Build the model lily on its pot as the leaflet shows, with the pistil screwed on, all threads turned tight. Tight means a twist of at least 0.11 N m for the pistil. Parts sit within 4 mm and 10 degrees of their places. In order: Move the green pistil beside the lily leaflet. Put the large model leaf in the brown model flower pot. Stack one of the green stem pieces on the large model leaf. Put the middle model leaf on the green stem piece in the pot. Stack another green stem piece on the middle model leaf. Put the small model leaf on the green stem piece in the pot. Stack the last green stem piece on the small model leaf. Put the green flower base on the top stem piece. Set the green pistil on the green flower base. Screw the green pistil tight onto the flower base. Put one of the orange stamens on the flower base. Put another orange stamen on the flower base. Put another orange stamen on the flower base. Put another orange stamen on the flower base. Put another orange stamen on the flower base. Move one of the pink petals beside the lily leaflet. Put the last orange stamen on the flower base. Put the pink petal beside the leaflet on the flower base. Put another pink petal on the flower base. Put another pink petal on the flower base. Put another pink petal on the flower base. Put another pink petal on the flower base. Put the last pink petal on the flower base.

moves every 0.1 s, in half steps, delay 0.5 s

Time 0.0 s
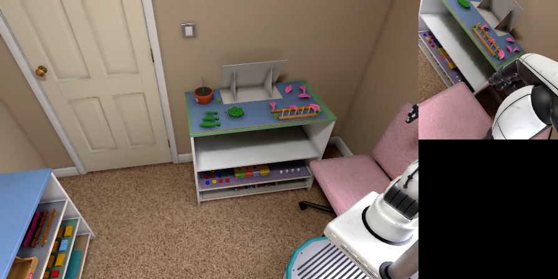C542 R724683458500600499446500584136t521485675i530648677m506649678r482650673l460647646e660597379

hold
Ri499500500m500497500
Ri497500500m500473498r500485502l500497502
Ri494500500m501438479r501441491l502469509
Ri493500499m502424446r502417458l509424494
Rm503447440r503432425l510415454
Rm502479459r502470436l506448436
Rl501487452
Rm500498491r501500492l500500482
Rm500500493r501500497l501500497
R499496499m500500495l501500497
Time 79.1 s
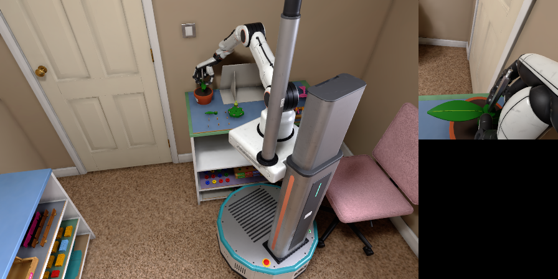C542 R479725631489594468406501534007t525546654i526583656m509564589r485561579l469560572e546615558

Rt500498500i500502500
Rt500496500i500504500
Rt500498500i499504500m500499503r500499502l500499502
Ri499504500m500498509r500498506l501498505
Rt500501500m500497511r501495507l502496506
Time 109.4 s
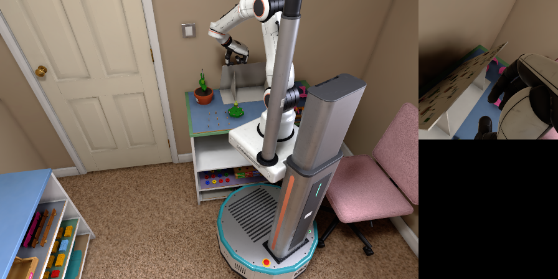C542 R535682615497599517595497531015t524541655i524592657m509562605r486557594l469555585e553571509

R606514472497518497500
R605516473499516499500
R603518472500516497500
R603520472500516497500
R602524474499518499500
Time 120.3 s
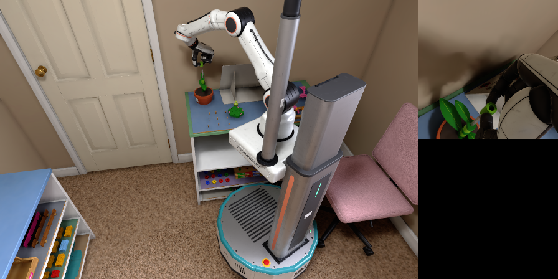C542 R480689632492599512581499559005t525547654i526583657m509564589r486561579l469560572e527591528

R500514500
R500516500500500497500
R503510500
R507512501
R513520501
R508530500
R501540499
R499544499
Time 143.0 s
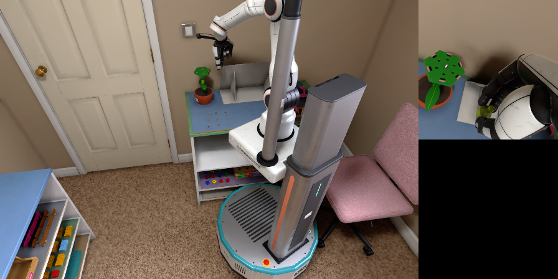C542 R501677608500600493503507600017t522548676i534587677m508587677r486561579l469559572e557568502

R474522549500484506500
R487514526502492504500
R498506509
hold
hold
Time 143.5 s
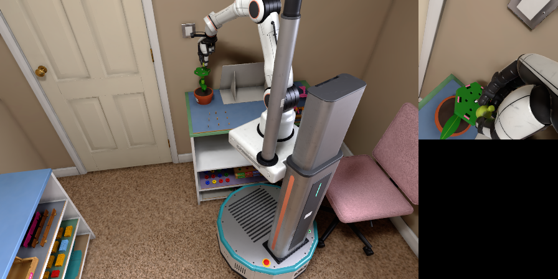C542 R482682627502600491465509593017t522548676i534587677m508587677r486561579l469559572e547577521

hold
R500500500500500503500
R501502499503500503500
R503506494510500501500
R502508491514500502500
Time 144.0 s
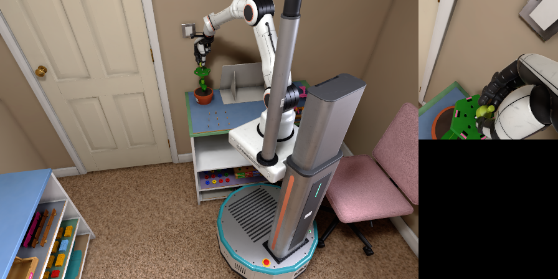C542 R480685632501600492459508591017t522548676i534587677m508587677r486561579l469559572e545580525

R502510489514502502500
R502510491511500502500
R500510494
R501512499
R503514506
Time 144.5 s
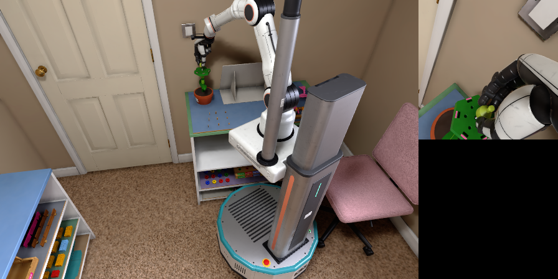C542 R480686632500600496459503591017t522548676i534587677m508587677r486561579l469559572e546578522

R503514506
R503510500
R503510497
hold
hold
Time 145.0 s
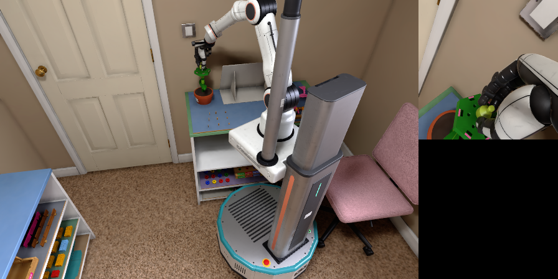C542 R480689631498600503459497591017t522548676i534587677m508587677r486561579l469559572e546578522

R500504497499514499500
R500504497499528499500
R500504497500538500500
R499504499500544500500
R499504499500546497500t502514496i498493498m500491497
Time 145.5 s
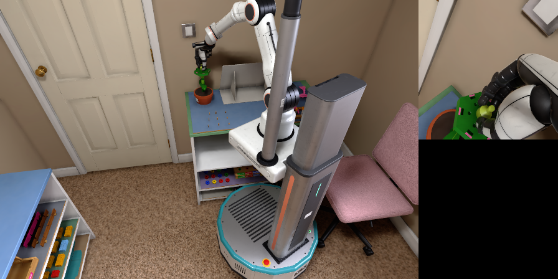C542 R480691631498600503459497591017t521548676i534586677m508587677r486561579l469559572e546578522

R499502499500554497500
R499502499501564499500
R497504500501568499500
R497504500500568497500
R497502500499570499500
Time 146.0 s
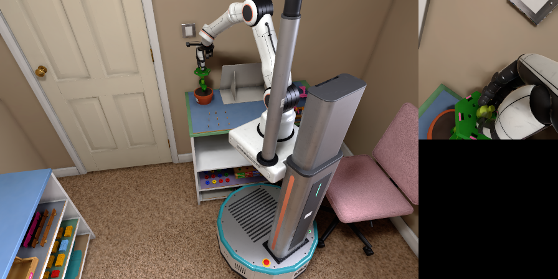C542 R480691631499600502489498599017t521548676i534586677m508587677r486561579l469559572e541580522

R499502501499570499500
R499502501497568497500
R499502501497568497500
R500502503499562499500
R501502501499556499500
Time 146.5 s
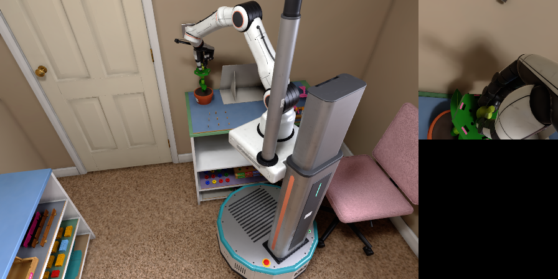C542 R479691632501600503541497591017t521548676i533586677m508587677r486561579l469559572e532586525

R501502501499552499500
R501502501499542499500
R500504500499530501500t501508498i500496499m500495498
R501504499499514501500t500501500i500499500m500499500
Rt500499500i500501500m500501500
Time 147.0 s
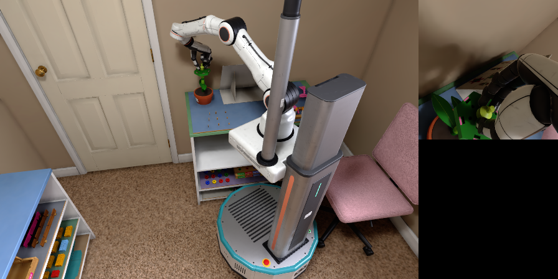C542 R479691632503600501590497544017t521548676i533586677m508587677r486561579l469559572e518609538

Rt500498500i499502500m500501500
Rt500498500i500502500m500502500
Rt500497500i500503500m500502500
Rt501494500i500506500m500505500r500499502l500499502
Rm501505500r500499505l501497508
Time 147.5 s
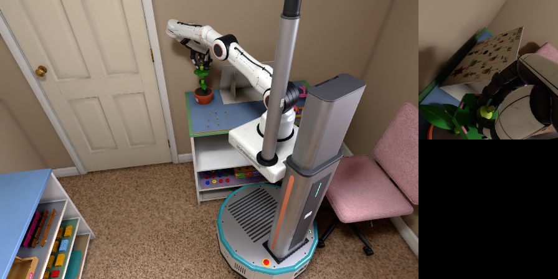C542 R479691633504600500598496518019t520547676i533587678m508588678r486561579l469559572e514624544

Rt501496500m501503500r500498505l500499506
Rr500497509l501499503
R504490498i501500500r500498507l501498504
R504476498t500499501r500501505l502498504
R503464500r500500503l501499504
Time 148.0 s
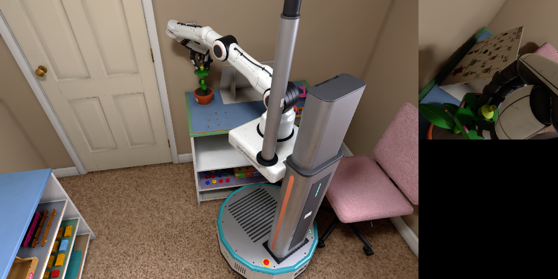C542 R479692633504600500598496518030t521542676i533593678m508593678r486560581l469558573e514624544

R501462499r500499502
R503474497r500499502l500500502
hold
R504496498
R504498498
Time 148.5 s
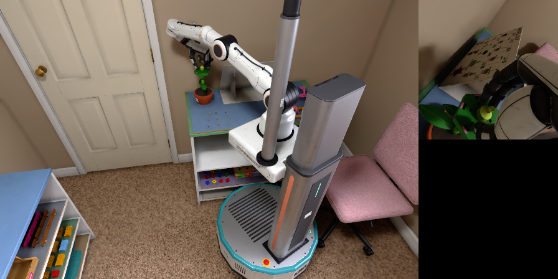C542 R479690633504600500598496518034t521539676i534594678m509595678r486558591l470555582e514624544

hold
R503480497500494500500t500499500i500501500
R503442497500478500500
R504406496500462500500
R506390497501452501500
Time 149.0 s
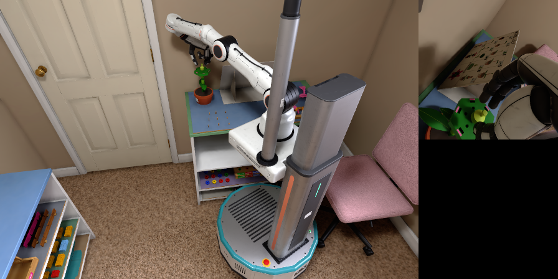C542 R479684633504600500598496518035t521538677i534594678m509595678r486557594l470555584e514625545

R504388498501446501500
R504390498501442501500
R503396497501442501500
R503400497500442503500
R504402498500440503500
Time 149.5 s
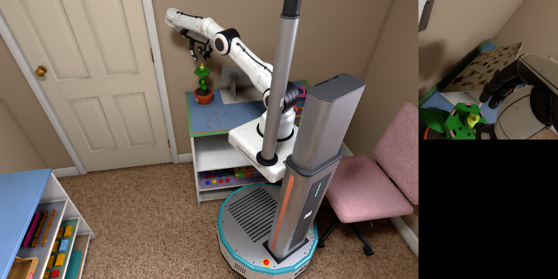C542 R479673633504600500594496533036t521538677i534595678m509595678r486557594l470555584e517613540

R504408501501440501500
R503414500501440501500
R504420498500442503500
R506422500502442504500
R504424498502440504500
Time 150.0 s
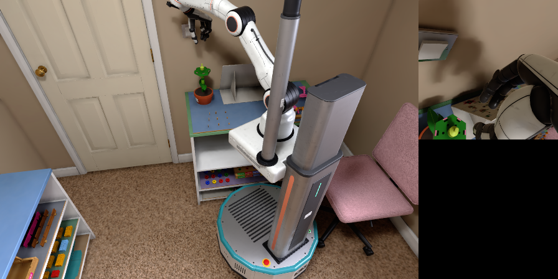C542 R479642633503600501560498580036t521538677i534595678m509595678r486557594l470555584e532585524

R504430498500440503500
R504440501500444503500
R504458501500444503500
R506488500500442503500
R506518500500442503500
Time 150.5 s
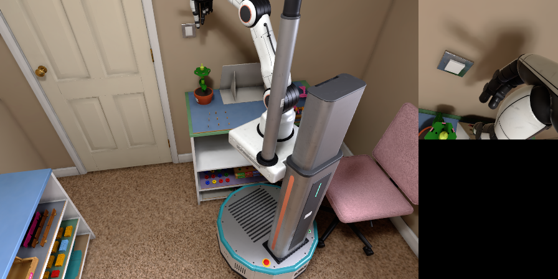C542 R479623633502600501513499599036t521538677i534595678m509595678r486557594l470555584e542577518

R504540501499444504500
R503554500499444504500
R503562500500446503500
R504566498499446501500
R503568500497446503500
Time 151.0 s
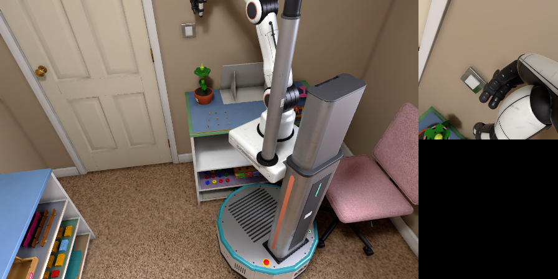C542 R480611633501600501454500589036t521538677i534595678m509595678r486557594l470555584e549576519

R503576500497444503500
R501580499499444501500
R501584499497444500500
R501590499497442500500
R503598500497442500500
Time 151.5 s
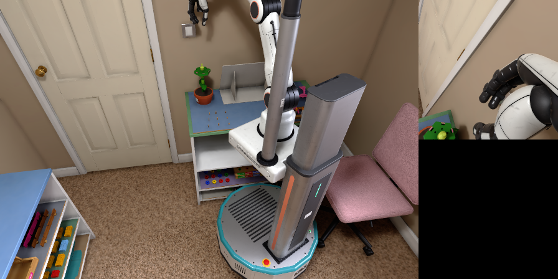C542 R480626633500600501415500553036t521537677i534595678m509595678r486557594l470555584e551579526

R501604499497442500500
R500608497497442500500t500501500i500499500
R500612497497444500500
R500606497497452500500
R501592496499462499500
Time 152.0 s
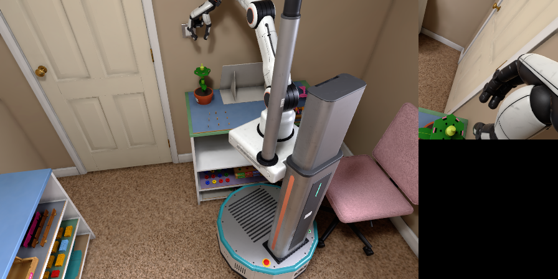C542 R480649633500600501400500502036t521537677i534595678m509595678r486557594l470555584e548591541

R501564496499476499500
R501528496499490499500
hold
hold
R501498499
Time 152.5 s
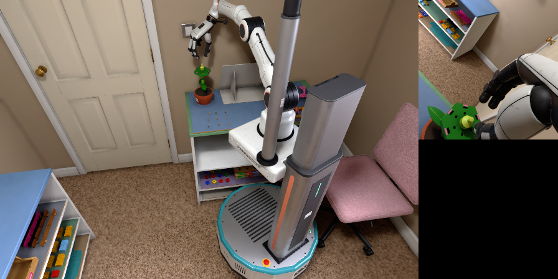C542 R480675633499600500410499457035t521538677i534594678m509595678r486557594l470555584e544609554

hold
hold
R503514497
R503528497
R503532497
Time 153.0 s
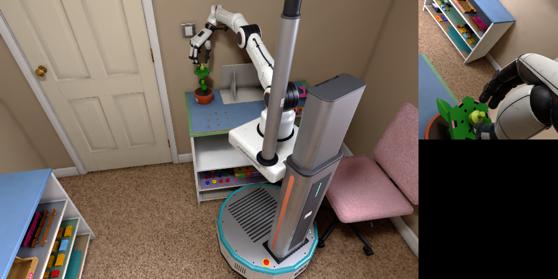C542 R480684633500600500415500447035t521538677i534594678m509595678r486557594l470555584e542617558

R503528497t500504500i500499500m500497500
R503518497500500500500t500506500i500496500m500495500
Rm500495500
Rt500505500i500496500m500495500
Rt500505500i500496500m500495500
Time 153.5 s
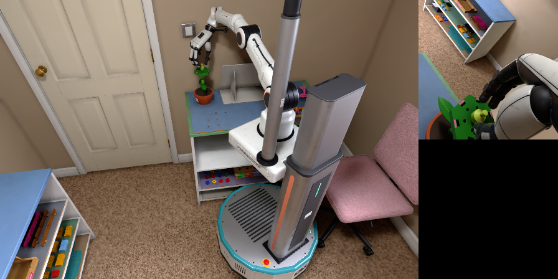C542 R480688633500600499415500447035t521538677i534594678m509595678r486557594l470555584e542618558

Rt500502499m500495500
R501498499t500500499i500496501m499500500
Ri500496500
Ri500495500m500501499
Rt500503499i499498499m500497499
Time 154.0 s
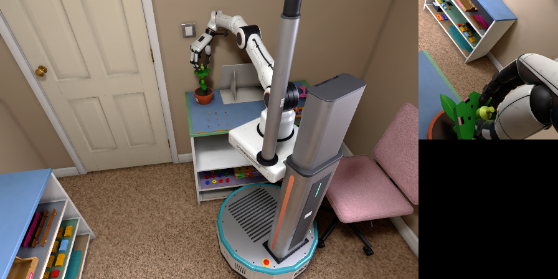C542 R480691632500600499415500447023t521545677i534590678m509589678r486557594l470555584e542618558

Rt501508498i499496498m500495498r500500497l501501497
Rt501509498m500495499r500500496l501501496
R501498499500502500500t501510498i499495499r500500496
R501498499500514500500t501511497m500495498r500500496l501501496
R503498497500532500500t501513497i498493498m500494498r500500496
R503498497500548500500t501513496m500493497r500500496l501501497
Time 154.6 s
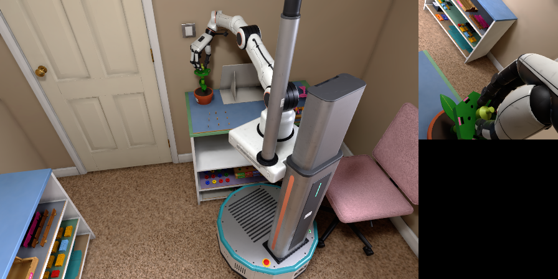C542 R480691632500600499415500447020t521545676i534585678m509587678r486557594l470555584e542618558

R501498499500558500500t501516495i498492497m499492497r500501496l500501497
R501498499501566501500t502518495i499491497m499491497r500501496l500501497
R500498497503572500500r499501496l500501497
R501498496503574500500r499501497l500501497
R501498496504574501500i498491497m500491496r499501497
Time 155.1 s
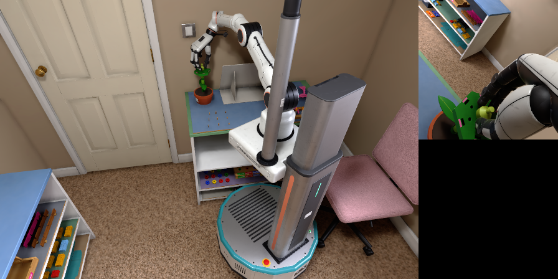C542 R480691632501600498408500462018t521547676i534585678m509587678r486557587l470557578e544608553

R501498499504568501500
R500498497503560500500r500502499l500501499
R500498497503554497500
R501498499503546497500
R501498499501540499500
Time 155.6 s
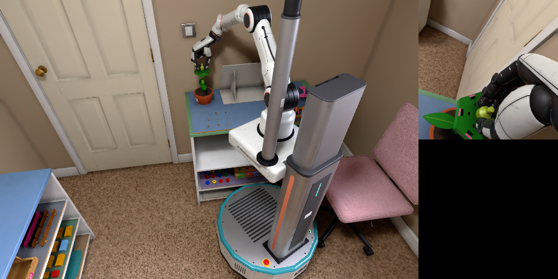C542 R480691632501600497403501526017t521547676i534584678m508586678r486559581l469559573e548588538

R503498497501536499500
R501498499503536497500
R501498499503536497500
R500498497501534499500
R501498499501534499500
